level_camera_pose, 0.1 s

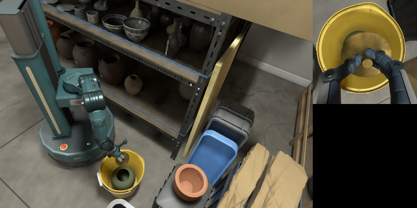R -92 1042 514, 38 92 11, 60 -16 -78, 6, tips 0 -10 121, 10 6 123, -10 15 122. Camera 1424, 8 73 68, 99 -11 0
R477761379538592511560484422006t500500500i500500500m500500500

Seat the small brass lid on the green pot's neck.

R477773377538592509559483421000t500510495i500496499m500487494
